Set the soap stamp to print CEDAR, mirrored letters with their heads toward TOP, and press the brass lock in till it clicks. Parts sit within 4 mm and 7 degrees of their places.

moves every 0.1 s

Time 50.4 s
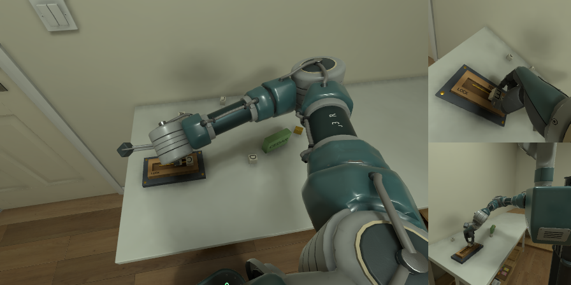C552 R466623336500600500484500599014t515525624i515563626m507545563r490542556l478542551e549559336 E471552

R503500498505500500500
R507501497509501501500
R508504496510501501500
R505505497508501501500
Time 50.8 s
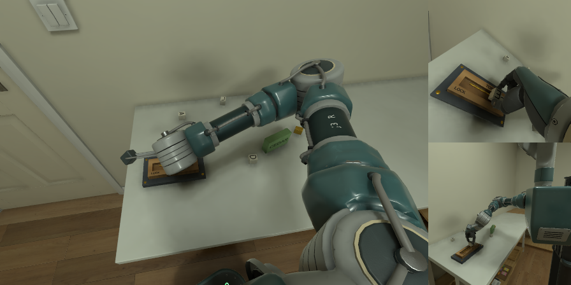C552 R468623336499600508485492598014t515525624i515563626m507545563r490542556l478542551e549561336 E471552

R502506498506500500500
R500505498504500500500
R500503496
hold
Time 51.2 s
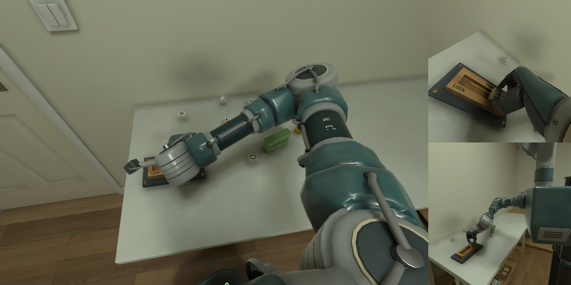C552 R469626336499599516485484598014t515525624i515563626m507545563r490542556l478542551e548563336 E471552

R500501498497500500500
R500503500494500499500
R500504502492500498500t502513497r500501500
R500504503492500498500e506493500
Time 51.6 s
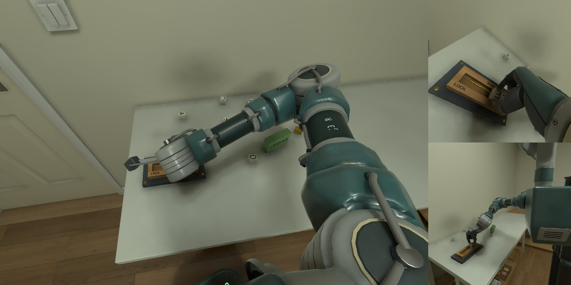C552 R469627336500600509485491598014t515525624i515563626m507545563r490542556l478542551e549562336 E471552

R500504502494500499500
R500503501497500500500
hold
hold
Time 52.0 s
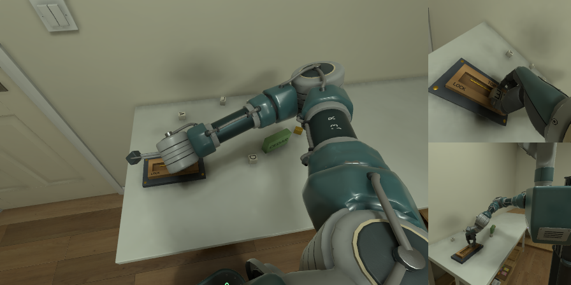C552 R469629337501600503485497599014t516525624i515563626m507545563r490543556l478542551e550561336 E471552

R500500499500500500500
hold
Rt501510498i501490497
Rt500503499i500497499
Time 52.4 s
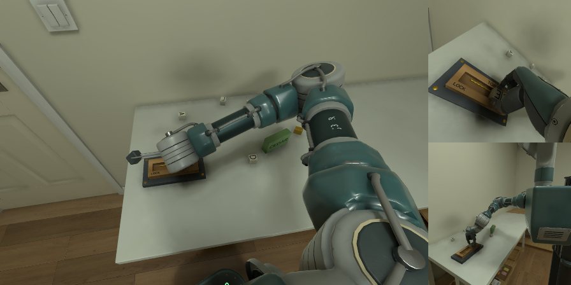C552 R469629337501600503485498599014t516525624i515563626m507545563r490543556l478542551e550561336 E471552

R500501499t500499500i500501500
Rt500499500i500501500
Rt500498500i500502500
Rt500497500i500502500
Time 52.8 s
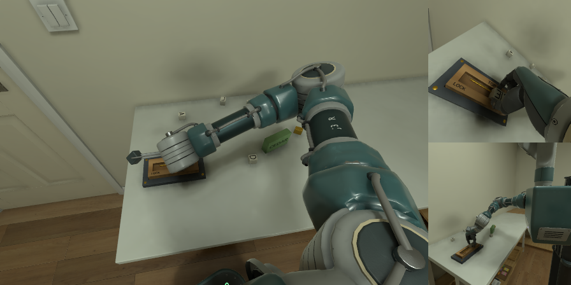C552 R469629337501600503485498599016t516524624i515565626m507545563r490543556l478542551e550562336 E471552

R500499498t500494500i500507500m500500502r500499501l500499501
Rt499487500i500512500m500499506r500500503l501497503
R500497499t499487500i500512500m500498507r500499504l500499504
R501487500500499500500t499494500m499499507r500498507l500499503
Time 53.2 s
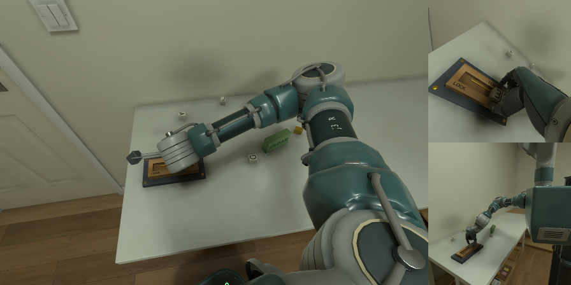C552 R470629337501600503485498599032t515513624i515577626m507544568r490542559l478540553e550561335 E471552

R504478502500496500500t500501500m499500506l501499505
R514477507500488500500r500499505l501499504
R525482511500480500500r500500502l501500504
R537488516499471500500r500500502l500500502
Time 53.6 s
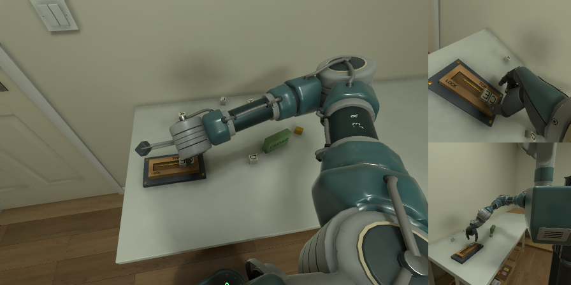C552 R475621340501600502469498595033t515514624i515580626m506544574r490540565l479539558e563556332 E471552

R543493517499466500500r500500501
R543496514499466500500e567489454
R539498510500469500500e551491458
R536500507500471501500
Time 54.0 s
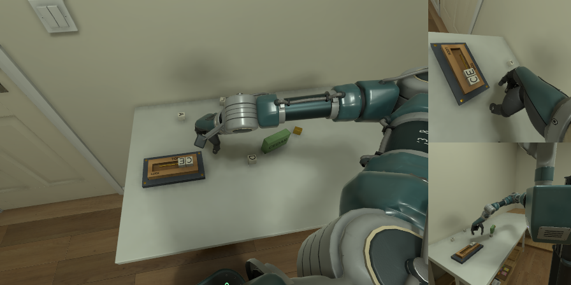C552 R492619346500600501430499571033t515514624i515580626m506544574r490540566l478539559e589552315 E471552

R535501504499472500500
R534500501500473500500
R534499499500473500500
R535500496500472500500
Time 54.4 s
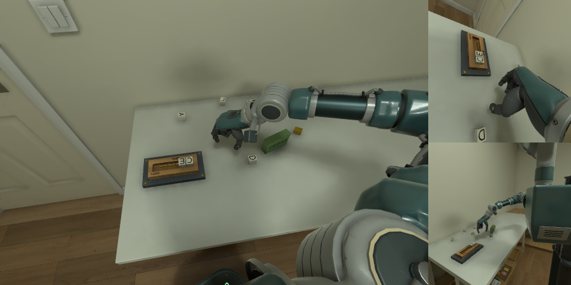C552 R505620348500600501410499544033t515514624i515580626m506544574r490540566l478539559e600552302 E471552

R536501493499471500500
R536505490499471499500
R535509489500472499500e506504488
R528515491500477500500e503504493
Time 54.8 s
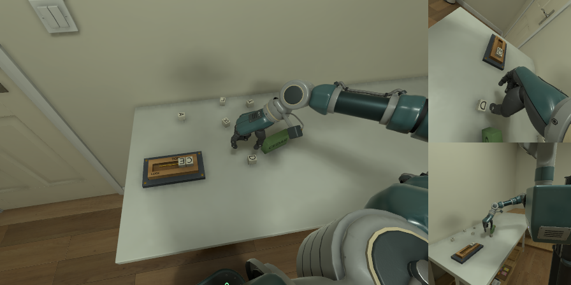C552 R520621345500600500400500505033t515514624i515580626m506544574r490540566l478539559e605553294 E471552

R518520493500485500500
R508517496500492499500
R502509497
hold
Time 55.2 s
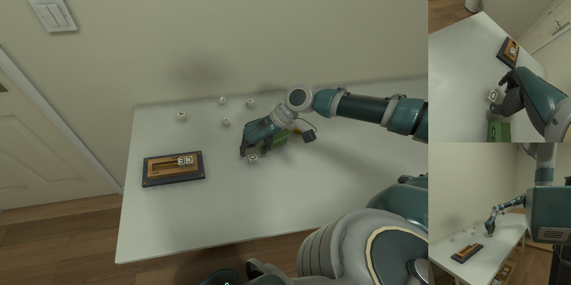C552 R527627343500600500401500486033t515514624i515580626m506544574r490540566l478539559e604553295 E471552

R500499498500500500500
R500499499
Ri500499500
R499502499500501500500t500505500i500495500
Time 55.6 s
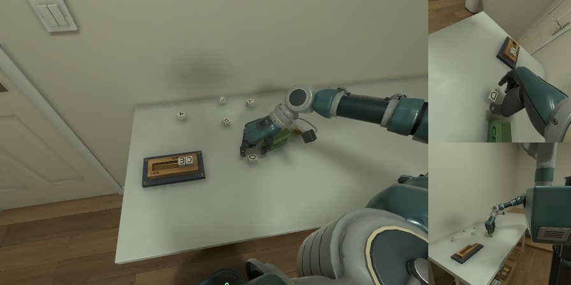C552 R527627343500600500401500486033t515514624i515580626m506544574r490540566l478539559e604553295 E471552

R499506500500502500500
R500510500i500494500
R500512499t500504500i500494500
R500511498t500504500i500494500
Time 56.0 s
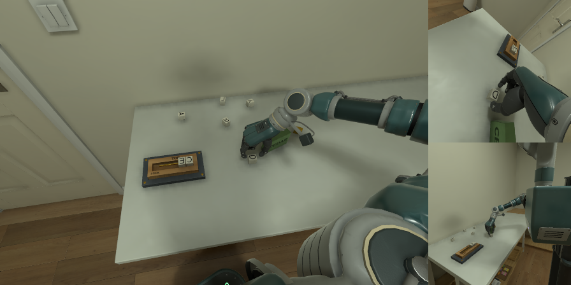C552 R527631344500600500401500487025t515519624i515573626m506544574r490540566l478539559e604553296 E471552

R500508498i500494500
R499504499t500504500i500494500
Rt500504500i500493500
Rt500504500i500493500
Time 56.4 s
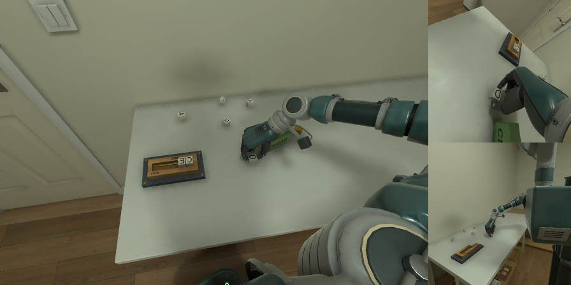C552 R527634344500600500401500487016t515523624i515566626m506544574r490540566l478539559e603553297 E471552

Rt499504500i500493499
Rt500503499
R499492499t500508498i501492497m500500498r500500498l501501499
R498480499500501500500t501514497i502487496m500500497r500500497l501500497
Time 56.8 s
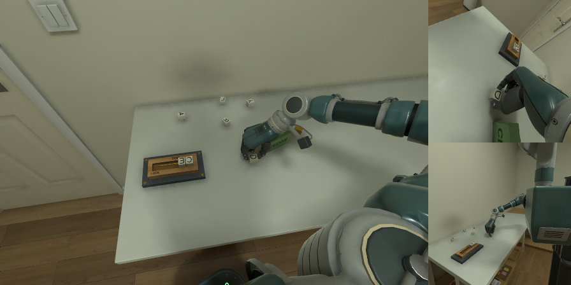C552 R527633344500600500401500487015t515524624i515563626m506544573r490540566l479539559e603553296 E471552

R491468498500506500500t501514497l501500497
R481461496500513500500t501515497i502487496m500500497r500500497l501500497
R470466495500520500500m500500497r500500497
R462478495500526499500m500500497l500500498
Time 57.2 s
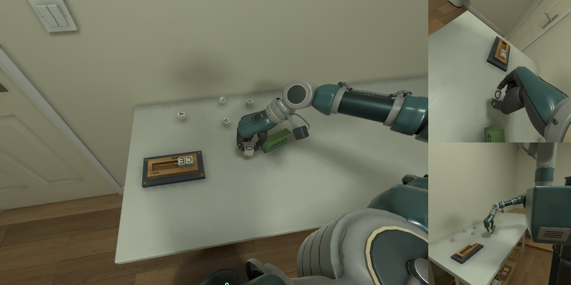C552 R520619343500600500400500504014t515525624i515562626m506544570r490540562l479539555e605552294 E471552

R458487494500528500500t501513497m500500497r500500497l500500498
R458493494501528500500
R461497494501527500500t501514497m500500497r500501497l500501498
R461499494500526501500
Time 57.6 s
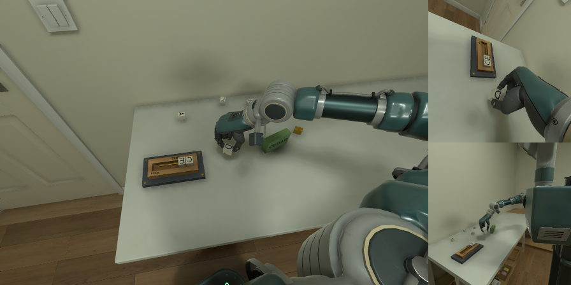C552 R505616341501600500407501538014t515525624i515562626m506544567r490540559l479539553e600552301 E471552

R461499494500527501500m500500497r500501498l500501498
R459499494501528500500e465498541
R457499494501529500500e455502544
R451499494501533500500m500501499r500501499l500501499e438508550
